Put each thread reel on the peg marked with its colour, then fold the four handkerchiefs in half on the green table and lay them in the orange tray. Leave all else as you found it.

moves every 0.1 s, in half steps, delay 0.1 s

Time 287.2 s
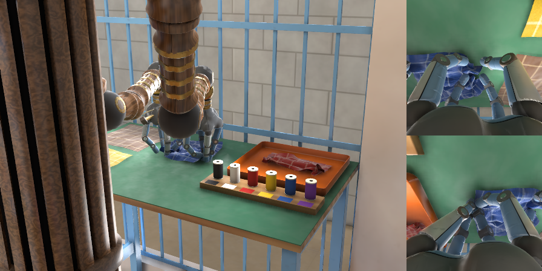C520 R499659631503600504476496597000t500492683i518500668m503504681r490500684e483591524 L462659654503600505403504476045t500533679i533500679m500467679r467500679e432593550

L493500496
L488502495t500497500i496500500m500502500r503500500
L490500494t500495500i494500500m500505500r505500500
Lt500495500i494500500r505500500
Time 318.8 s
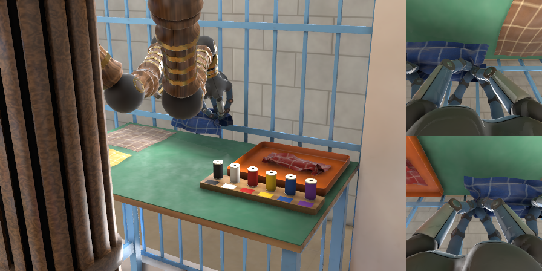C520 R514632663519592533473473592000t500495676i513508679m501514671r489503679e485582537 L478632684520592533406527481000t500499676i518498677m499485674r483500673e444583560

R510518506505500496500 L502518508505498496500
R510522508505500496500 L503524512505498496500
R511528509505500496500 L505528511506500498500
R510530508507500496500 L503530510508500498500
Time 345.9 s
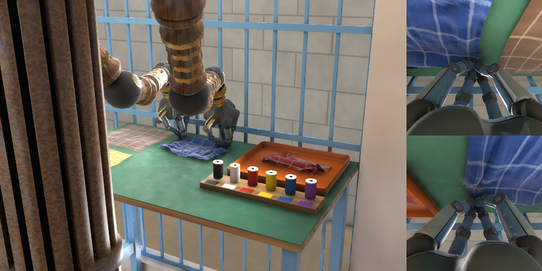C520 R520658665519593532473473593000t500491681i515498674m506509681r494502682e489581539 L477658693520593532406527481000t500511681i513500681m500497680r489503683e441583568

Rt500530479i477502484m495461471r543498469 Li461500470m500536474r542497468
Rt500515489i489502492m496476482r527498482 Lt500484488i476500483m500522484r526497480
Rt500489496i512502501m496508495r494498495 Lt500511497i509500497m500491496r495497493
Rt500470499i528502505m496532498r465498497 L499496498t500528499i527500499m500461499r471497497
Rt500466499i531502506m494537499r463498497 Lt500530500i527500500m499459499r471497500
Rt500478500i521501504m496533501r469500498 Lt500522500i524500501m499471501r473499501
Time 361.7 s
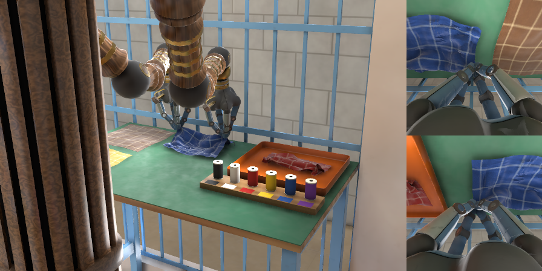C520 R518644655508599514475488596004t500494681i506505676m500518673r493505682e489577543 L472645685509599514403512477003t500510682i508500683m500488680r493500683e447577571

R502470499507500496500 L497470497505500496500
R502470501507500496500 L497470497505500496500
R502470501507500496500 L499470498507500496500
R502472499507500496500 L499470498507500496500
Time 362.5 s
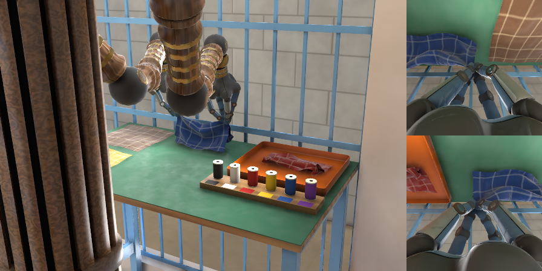C520 R519631657514596525474480595004t500494681i506505676m500518673r493505682e488581538 L472631686515596524404520479003t500510682i508500683m500488680r493500683e446580566

R502472501505500496500 L501470502505500496500e510494499
R504470501505500496500 L502472501505500496500
R504474499505500496500 L502474501505500496500
R502478501505500496500 L500478500504500499500
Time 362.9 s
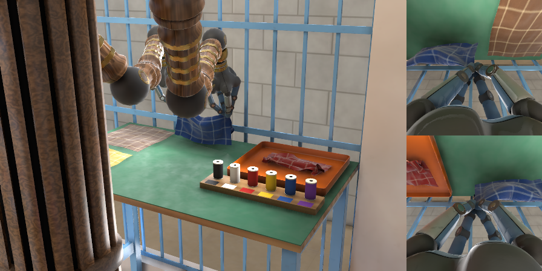C520 R520625658517594528474477594004t500494681i506505676m500518673r493505682e488582538 L472625687517594528405524480003t500510682i508500683m500488680r493500683e447580565

R500486500 L500484500504500499500
R502488499502500499500 L500488500
hold
hold
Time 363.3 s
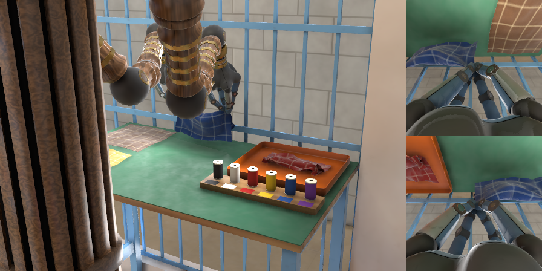C520 R520623658517594529474476593004t500494681i506505676m500518673r493505682e488582538 L472624687518594529405524480003t500510682i508500683m500488680r493500683e447580565

hold
R499498496
hold
hold
hold
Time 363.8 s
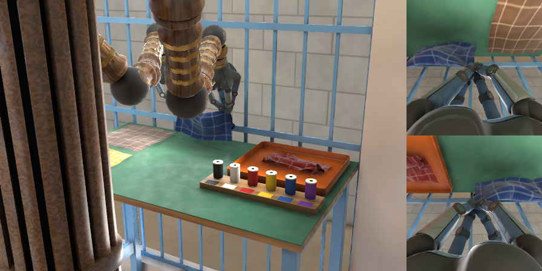C520 R520624658517594529474476593004t500494681i506505676m500518673r493505682e488582538 L472624687518594529405524480003t500510682i508500683m500488680r493500683e447580565

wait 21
R502502501501500498500 L502500501502500499500
R504504505 L504504505
R506506507504500499500 L504508507503500497500
R509508510504500499500 L507508511
R512514513503500497500 L509512516505500496500
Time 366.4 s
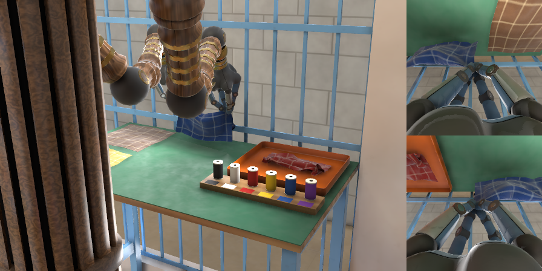C520 R521625660518593531473475593004t500494681i506506676m500518673r493505682e488582538 L473625689519593531405526480003t500510682i508500683m500488680r493500683e447580566

R515516517505500496500 L511514518505500496500
R512518513506500498500 L508518514505500496500
R508516508506500498500 L507516511
R505516503 L503518503504500499500m500539471
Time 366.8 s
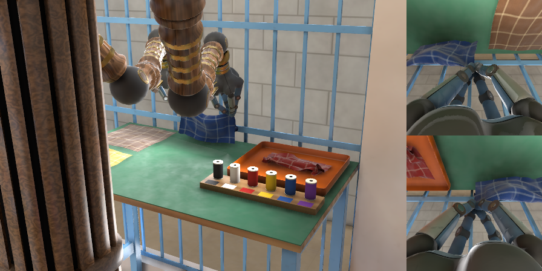C520 R524629664520592534473472592004t500494681i506506676m500518673r493505682e489581538 L475629693521592533406528481003t500510682i508500683m500488680r493500683e446580567

R501518498 L500518500
R500520492501500498500 L496520493e497502497
R497520488 L493518489e498504494
R494520485 L492518488
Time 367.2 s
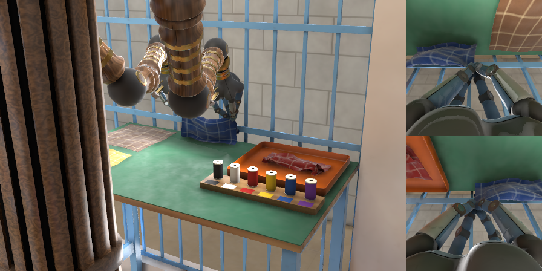C520 R524634664521591535473472592004t500494681i506506676m500518673r493505682e489583537 L475634693521591535406529482003t500510682i508500683m500488680r493500683e445581565

R491518484501500502500 L492520486
R491518484 L491518484
R491520482498500501500 L488518480
R488518480498500501500 L490518478498500501500
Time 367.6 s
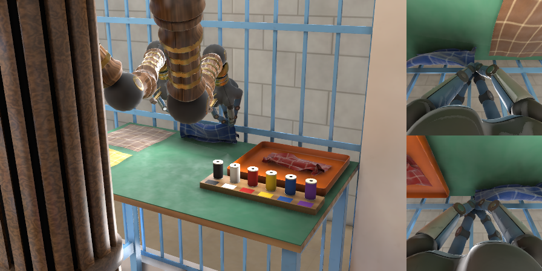C520 R523639660521592534473472592004t500494681i506506676m500518673r493505682e488585533 L473639690521591535406529482003t500510682i508500683m500488680r493500683e442585562

R488516478 L488518478
R487518476499500502500 L486518479499500502500
R487520476497500503500 L488518478497500503500
R488518478 L489518476
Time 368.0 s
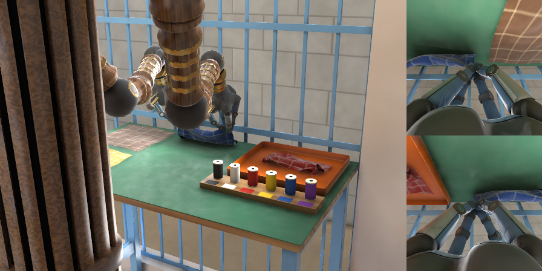C520 R520643656520592533473473592004t500494681i506506676m500518673r493505682e487588529 L470643686520592533406527481003t500510682i508500683m500488680r493500683e439587559

R488518478498500501500 L487518476498500501500
R487518476498500501500 L488518478498500501500e494504491
R488518478498500501500 L488518478498500501500
R488518478497500503500 L487518476498500501500
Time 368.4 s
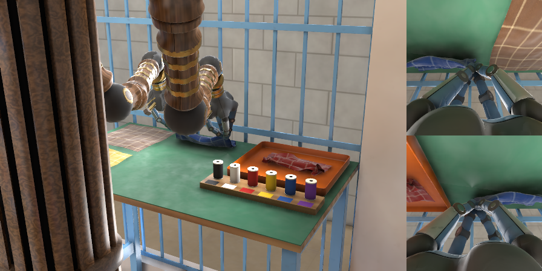C520 R517648651519593532473474593004t500494681i506506676m500518673r493505682e487590525 L468648681519593532406526481003t500510682i508500683m500488680r493500683e435590556

R487518476 L487518476497500503500
R488516478498500501500 L488518478
R490516478496500501500 L488516480496500501500
R490514478495500504500 L488514480494500502500
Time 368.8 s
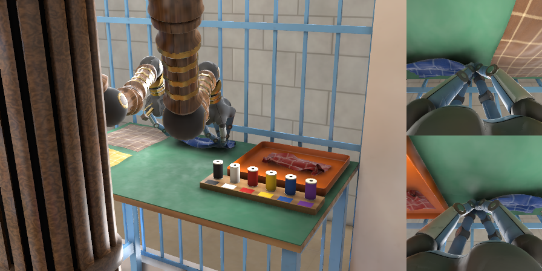C520 R514652647518594530474476593004t500494681i506506676m500518673r493505682e486592522 L465652677518594530405525480003t500510682i508500683m500488680r493500683e432592553

R488514480495500504500 L490512480495500504500
R489512482495500504500 L490510480495500504500
R491510482495500504500 L490510480495500504500
R491508482495500504500 L491510482495500504500
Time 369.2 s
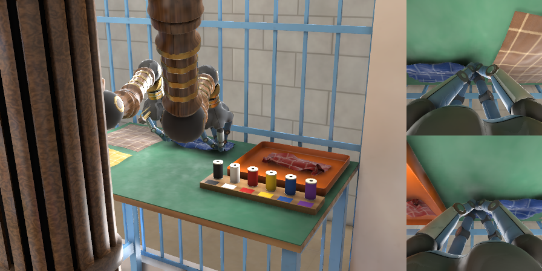C520 R512656642515596525474479594004t500494681i506506676m500518673r493505682e486592521 L462656672516595526405521479003t500510682i508500683m500488680r493500683e430593552

R491508482495500504500 L489510482495500504500
R492508486495500504500 L489508484495500504500
R492508488497500503500 L492506488e509496502
R495504489 L497504488496500501500e511496503
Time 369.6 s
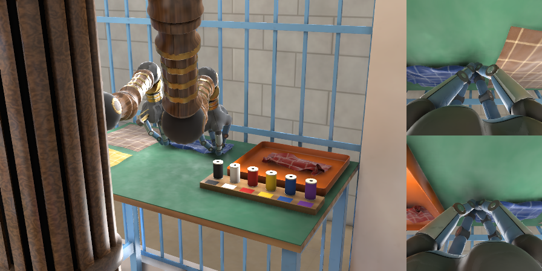C520 R510658640513597522475482595004t500494681i506506676m500518673r493505682e486593520 L460658669514596523404519478003t500510682i508500683m500488680r493500683e429594551

R497502490498500501500 L497502490
hold
hold
hold
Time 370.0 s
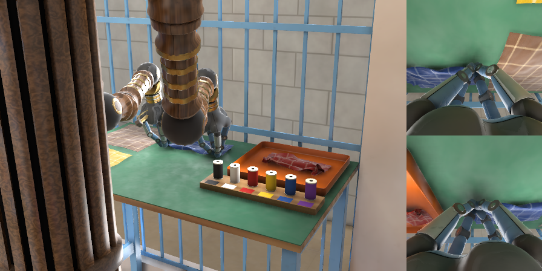C520 R509658638513597521475483595004t500494681i506506676m500518673r493505682e486593520 L460658668513597521404518478003t500510682i508500683m500488680r493500683e429594551

hold
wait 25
R499502498493500506500 L499500498493500506500
R499504498484500511500 L499504498484500511500
R502504499482500511500 L502504499482500511500
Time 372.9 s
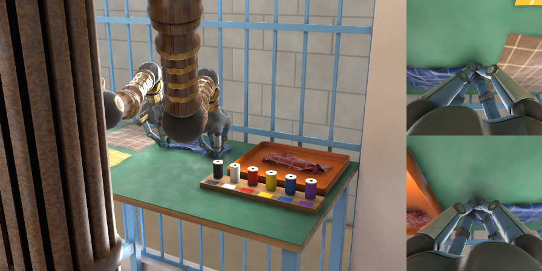C520 R509659638509598515476487596004t500494681i506506676m500518673r493505682e486591524 L460659668509598515404513477003t500510682i508500683m499488680r493500683e433591555

R499504498484500509500t500528482i469496476m500481488r543496469 L502504499484500511500t500469479i457500470r543500470
R499500496489500505500t500517488i481496485m500488493r529496480e498480532 L499500498491500506500t500484489i469500480m501526481r531501480
R499496498497500503500t500494496i507496498m500502502r498496496 L496498495t500504496i498500493m501501494r502501493
R497496497t500479499i524496502m501513506r478496496 Lt500518498i520500498m501482499r479500498
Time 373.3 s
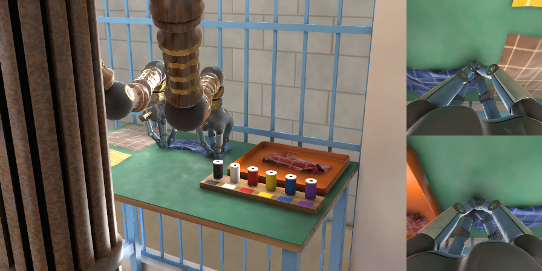C520 R509660638504600507476494597006t500492680i507504675m499518673r492504682e486588530 L460660668505600508403507476006t500513681i509501683m499487679r492500682e437588559

Rt500476499i523496503m501516507r474496497 L499498496500500500500t500517499i525499496m501479500r474499496
Rt500483500i520498504m500512504r478497499 Lt500515500i526499498m500479502r475499500
Rt500492500r489499501 Li513500499m500491501r488500500
Rt500497500m500501500 Li504500500m500498500
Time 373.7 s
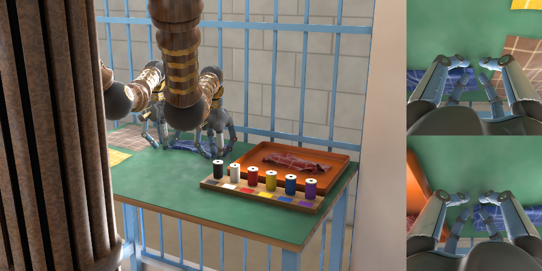C520 R509660638504600507476494597043t500469679i531501679m500532679r469500678e486588530 L459660668505600508403506476045t500531679i533500678m500466679r468500679e437588559

Lm500501500
Li499500501
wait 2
R503490503 L504490501
R504482507498500501500 L507480504498500501500
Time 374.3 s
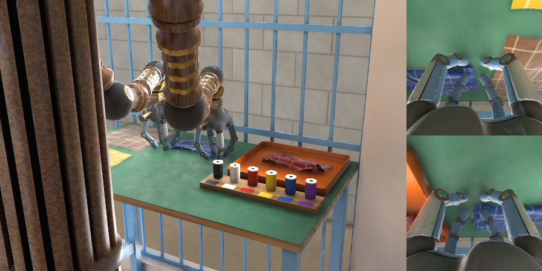C520 R509660638504600507476494597045t500468679i532501679m500532679r468500679e486587530 L460660668505600508403506476045t500532679i533500679m500467679r467500679e437588560

R503478510 L510476506
R501480510498500501500 L510480506498500501500
R501486504 L505486503
hold
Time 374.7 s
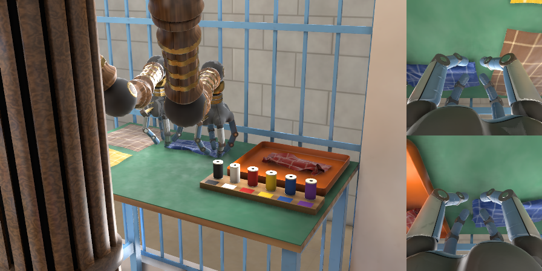C520 R509656640504600506476495597045t500468679i532501679m500532679r468500679e487585533 L462656669504600506403506476045t500532679i533500679m500467679r467500679e439586562

hold
hold
R499506502497500503500 L505506495497500503500
R498512509493500506500 L511512493493500506500
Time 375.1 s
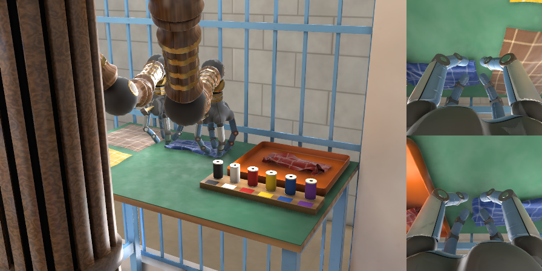C520 R509656640504600505476496597045t500468679i532501679m500532679r468500679e487584535 L462655669504600506403505476045t500532679i532500679m500467679r467500679e440586563

R499514511493500504500 L513514494493500506500
R500514508495500504500 L511514495493500504500
R499512502497500503500 L507512494
R498508499 L503508495
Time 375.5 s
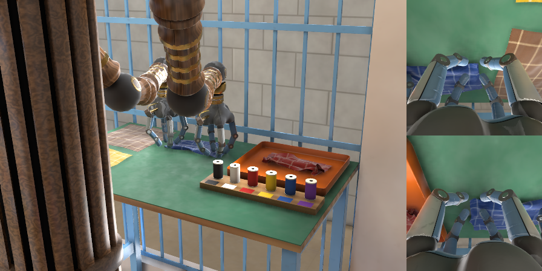C520 R509659643500600500476500597045t500468679i532501679m500532679r468500679e488580540 L464659668500600500403500476045t500532679i533500679m500467679r467500679e441583566

R499508496 L499508496
R499508496 L499508496e506492509
L499504498
R501502498
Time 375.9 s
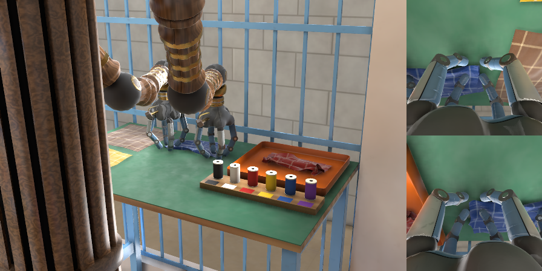C520 R509661643500600500476500597045t500468679i532501679m500532679r468500679e489579540 L464661668501600500403501476045t500532679i532500679m500467679r467500679e442583566

hold
hold
Rt500503500i497499500m500498501r503500500 Lt500497500i497500500m500502500r503500500
Rt500506500i495499500m500496500r505500500 Lt500495500i495500500m500504500r505500500
Rm500495500r506500500 Lt500494500i494500500m500504500r505500500
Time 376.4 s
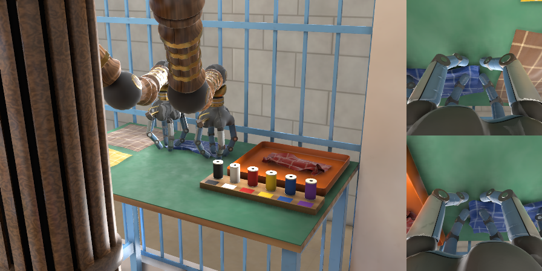C520 R509661643500600500476500597041t500471679i530500679m500531679r470500679e489579541 L464661668500600500403500476041t500530679i530500679m500469679r470500679e442583566

Rt500506500i495500500m500495500r506500500 Lt500494500i494500500m500504501r506500500
Rt500506500i495500500m500495500r506500500 Lt500494500i494500500m500505501r506500500
Rt500506500i495500500m500495500r506500500 Lt500494500i494500500m500505500r506500500
Rt500506500i494500500m500495500r506500500 Lt500494499i494500499m500507499r506500499
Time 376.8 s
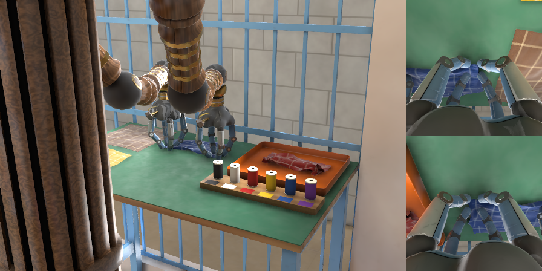C520 R509661643500600500476500597029t500477680i524500679m500526679r477500679e489579541 L464661668501600500403501476029t500522679i523500679m500473680r476500679e442583566

Rt500506500i494500500m500495500r506500500 Lt500494499i494500499m500507499r506500499
Rt500507499i494500500m500495500r507500499 Lt500494500i494500500m500506500r506500500
Rt500508499i494500500m500494500r507500499 Lt500495500i495500500m500505500r505500500
Rt500507499i494500499m499494499r507501499 L499500498t500495500i495500500m500506500r505500500
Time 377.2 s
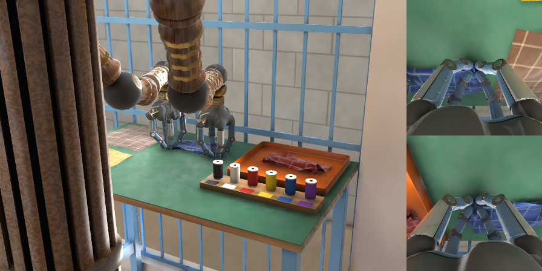C520 R509661643500600500476500597017t500484679i519499680m501521680r482499680e489579541 L464661668501600500403501476017t500516679i517500679m500479680r482500679e442583566

Rt500506499i493501499m499494499r507501499 Lt500494500i494500500m500507499r506500500
Rt500506499i498501499m500494499r508501499 Lt500494500i495500500m500502499r506500500
R501504496t500505500m500495500r506500499 Lt500493499i494500499r507500499
Rt500506500i500500499m500495500r502500499 Lt500493499i493500499r507500499
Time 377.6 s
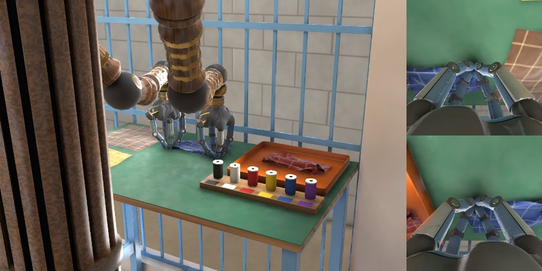C520 R509661643500600500476500597005t500491680i516500679m500515680r488500680e489579541 L464661668501600500403501476010t500510680i511500680m501480680r488500680e442583566

Rt500507500m500494500 Lt500492500i493500501r503500499
Rt500505500m500493500 Lt500492500i492501501r502500499
Rt500501498m500493499 Lt500492498i491501499m500504499r505501498
Rm499491500 Lt500483490i481501488m500517491r520501489
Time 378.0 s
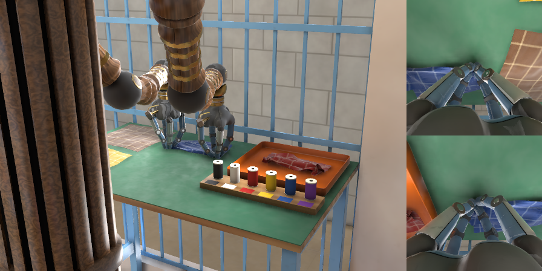C520 R509660643500600500476500597000t500493681i516501679m501511681r486502681e489579541 L464660668500600501403501476008t500509683i508498683m500481680r488499681e442583566

Rm499491499 Lt500472484i467502477m500529482r533501479
Rt500514493i487500493m500486490r516499491 Lt500465478i457502467m500535475r539501470
Rt500525487i474501484m500474479r529500481 Li458502468m500532477
Rt500532480i466500475m499464468r539500471
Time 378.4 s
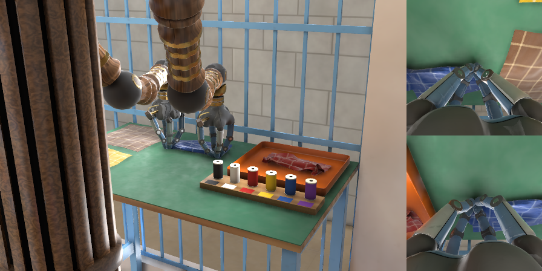C520 R509661643500600501476499597000t500494680i513500678m501507680r488501680e489579541 L464660668500600500403500476001t500508683i508498682m501487677r492498679e442583566

Rm499464470
hold
Rt500528481
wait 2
R501502496 L501502498
R501498496 L502500499
R499496498 L502496499
